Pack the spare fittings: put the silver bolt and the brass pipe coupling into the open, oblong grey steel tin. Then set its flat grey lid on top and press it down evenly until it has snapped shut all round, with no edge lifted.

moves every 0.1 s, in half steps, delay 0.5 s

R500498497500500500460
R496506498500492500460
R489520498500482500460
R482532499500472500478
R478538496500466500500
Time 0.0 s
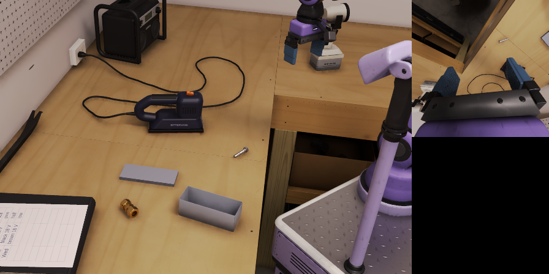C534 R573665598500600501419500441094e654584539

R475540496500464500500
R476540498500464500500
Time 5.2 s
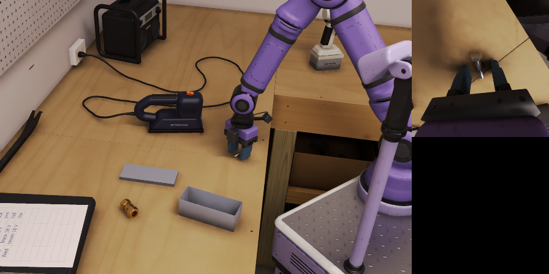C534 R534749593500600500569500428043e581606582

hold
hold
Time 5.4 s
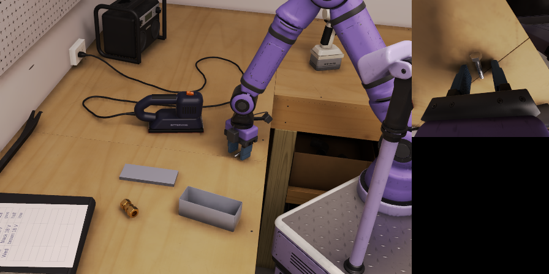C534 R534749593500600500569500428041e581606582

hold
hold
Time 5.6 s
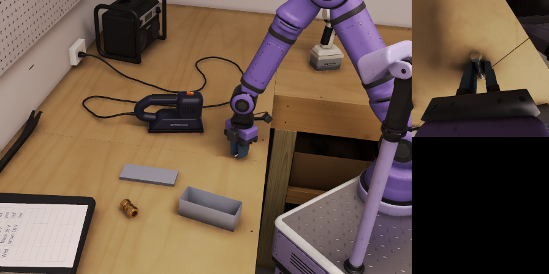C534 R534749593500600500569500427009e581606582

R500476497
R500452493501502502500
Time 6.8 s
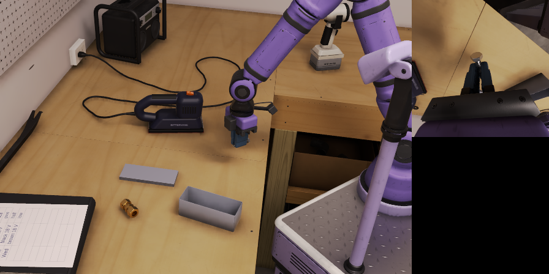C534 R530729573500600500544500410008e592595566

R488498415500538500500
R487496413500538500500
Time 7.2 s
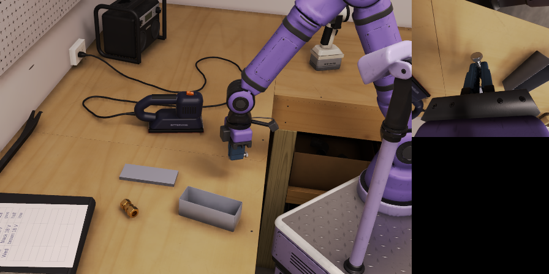C534 R526729554500600500517500401008e590595555

R489502417500536500500
R488504422500534500500
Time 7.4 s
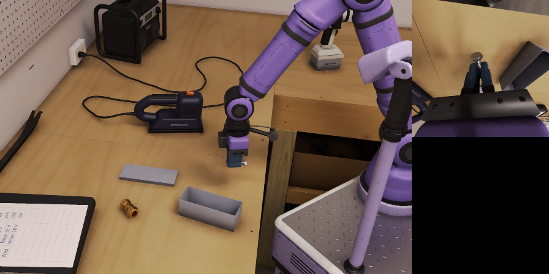C534 R525729547500600500506500400008e589596549

R491504437500528500500
R494506455500520500500
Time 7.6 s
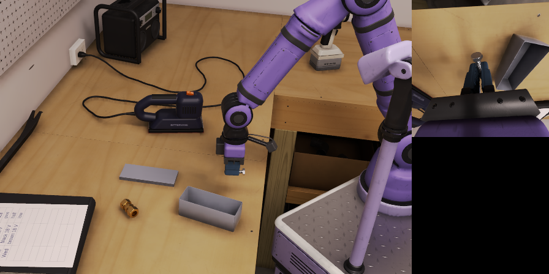C534 R524729538500600500492500400008e588596544

R497508475498510501500
R499508488498504501500
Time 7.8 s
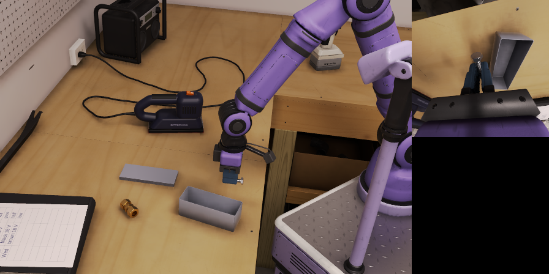C534 R522729527500600500475501403008e587597539

hold
hold
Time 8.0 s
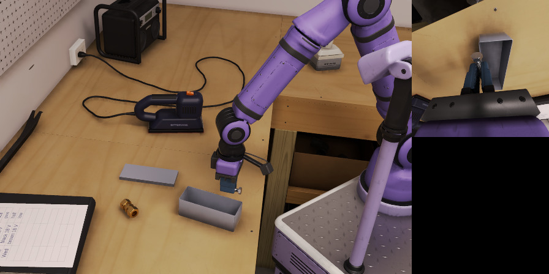C534 R520730521500600501466501406008e586599535

hold
R498514494
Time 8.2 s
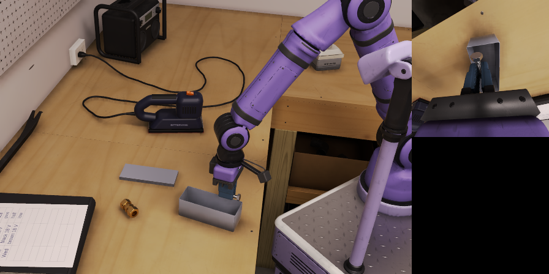C534 R520731519500600500463500407008e585599533

R496530491500502500500
R497546492
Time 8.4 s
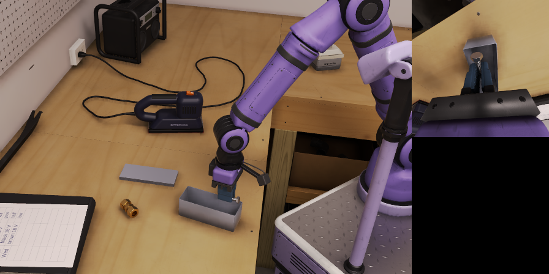C534 R520731518500600500463500407008e584600533

R499556496
R502554499
R503542500
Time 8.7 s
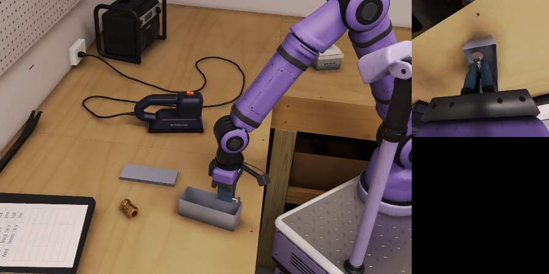C534 R520733518500600500463500407008e583600532

R503528500
R502514499500500500512
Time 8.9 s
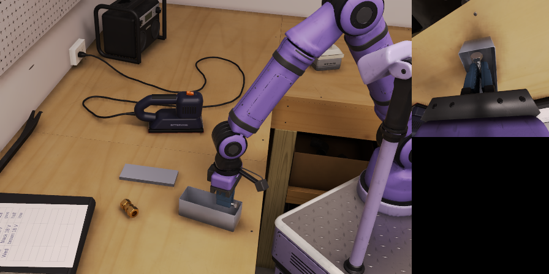C534 R519738517500600500462500407008e579603531

R502506499
hold
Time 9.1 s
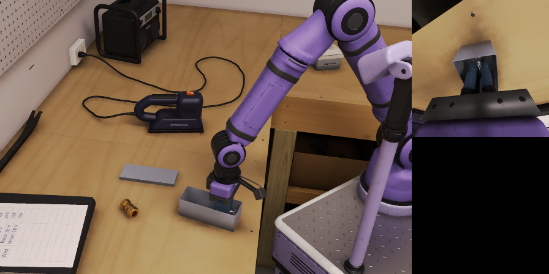C534 R519745517500600500462500407008e575606530

hold
hold
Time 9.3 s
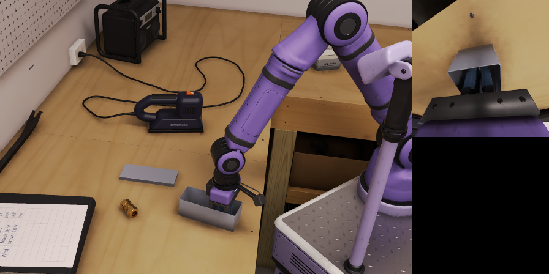C534 R519748517500600500462500407008e572608529

hold
R503476500
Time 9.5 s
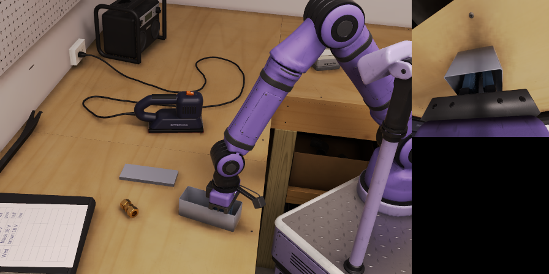C534 R519749517500600500462500407020e572609529

R503450500
R502424499501498502500e552462504
R492412499501494502540e556462506
R466430500500482500540
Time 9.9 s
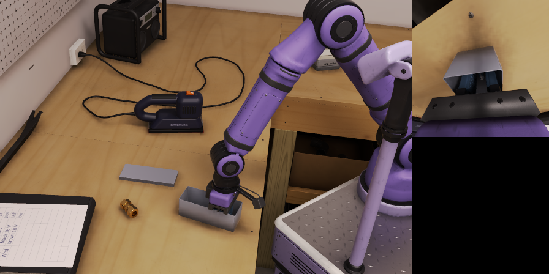C534 R519749517500600500462500407020e572609529

R440460506500470500540
R428486506500464500529
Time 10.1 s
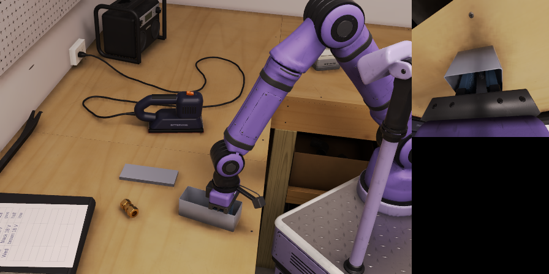C534 R519744517500600500462500407020e575606530

R425500505500464500500
R424504508500464500500
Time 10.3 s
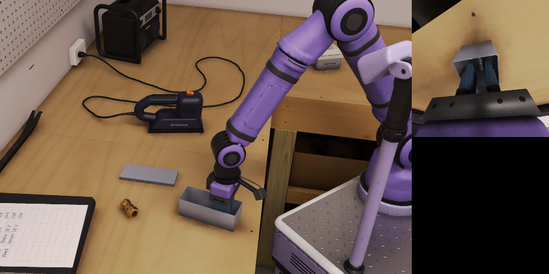C534 R518737517500600500463500407020e582602531

R426504507500464500500
R425506505498464501500
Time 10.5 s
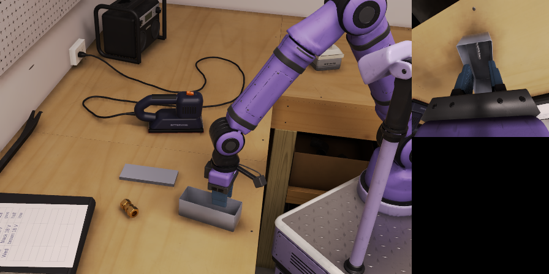C534 R511729518500600500475500403062e581602533

R425506505498462501500
R428504506501464502500
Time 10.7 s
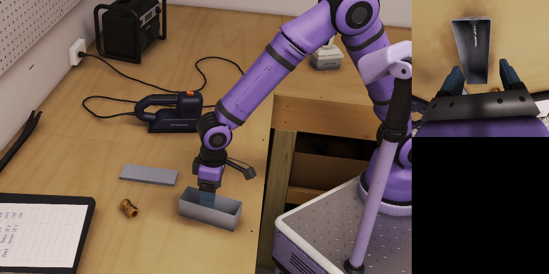C534 R503730518500600500488500401072e575605534

R428504506501464502500
R428504506498464501500
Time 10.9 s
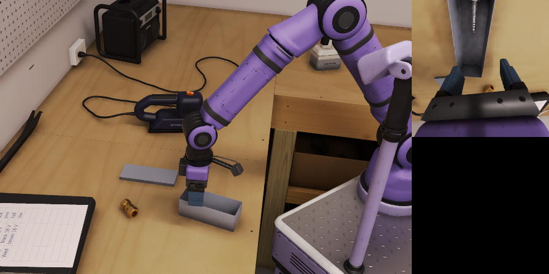C534 R497730519500600500499500400072e570609536

R427504508498464501500
R426506507500464503500
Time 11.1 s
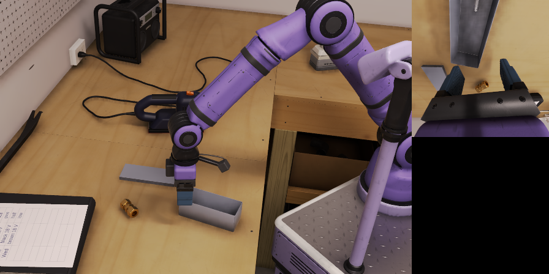C534 R486731520501600500517500401072e564614538

R429510504500464503500
R444512504500472500500
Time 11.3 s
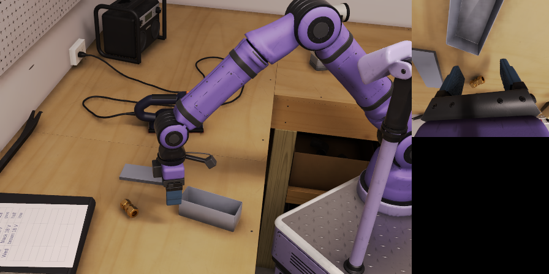C534 R480732520500600501527501404072e559618540

R462512503500482500500
R481510501500490503500
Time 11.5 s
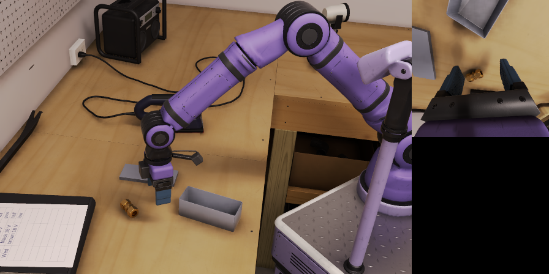C534 R471732521501600500540500408072e554624542

R493508500500494503500
hold
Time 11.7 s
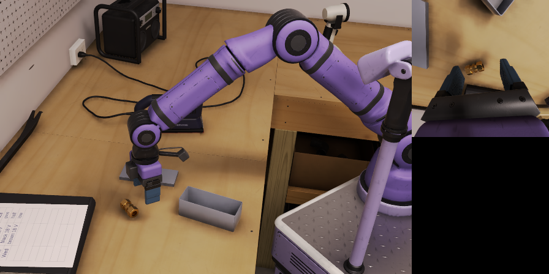C534 R463734522500600500552500415072e549630544

hold
R503496500
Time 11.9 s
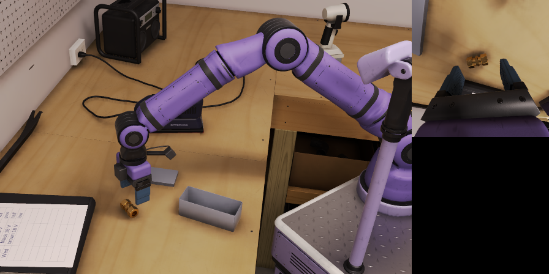C534 R457735523501600500560500420072e545634544

hold
hold
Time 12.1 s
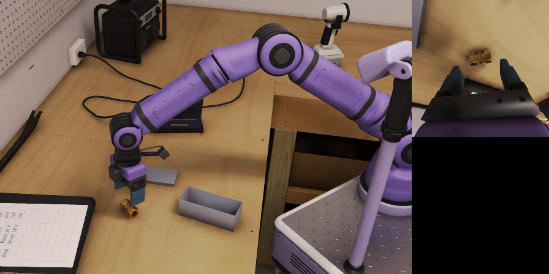C534 R455737523500600500563500422072e545636545

hold
R503514498500502500500
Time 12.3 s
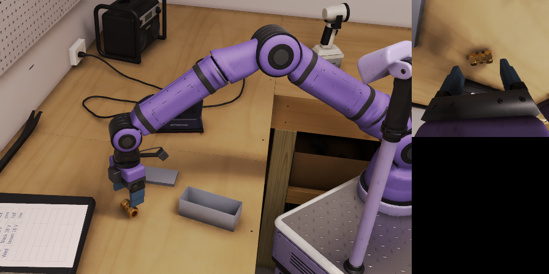C534 R455737523500600500563500423072e545636545

R503532498
R503540498500502500500
R503538500
R503530500
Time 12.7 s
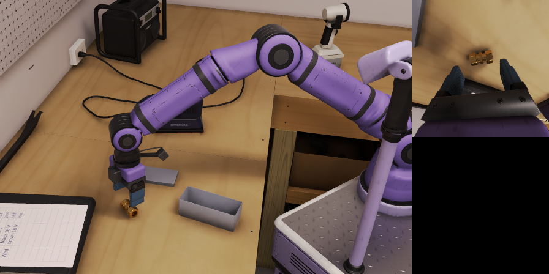C534 R455737523500600500563500423072e545636545

R503520500
R502512499
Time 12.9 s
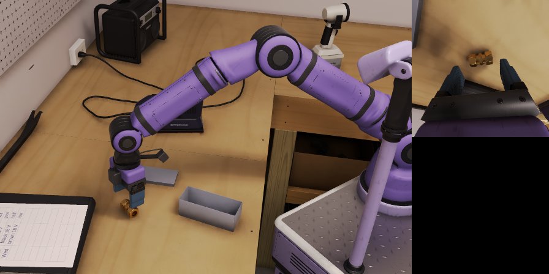C534 R455742523500600500563500422072e543638545

R502508499
hold
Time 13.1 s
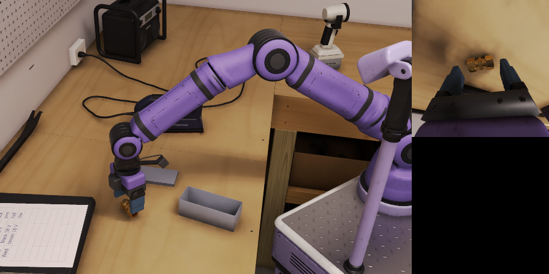C534 R455746523500600500562500422072e542640544

hold
R503496500500500500460
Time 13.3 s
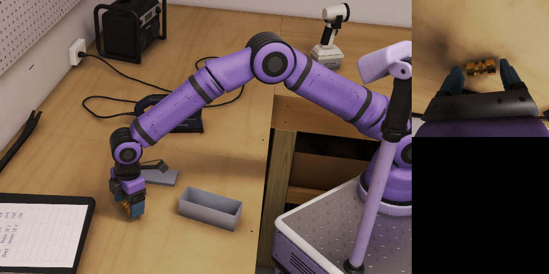C534 R455748523500600500562500422072e541641544

R503498500500500500460
R503498500500500500460
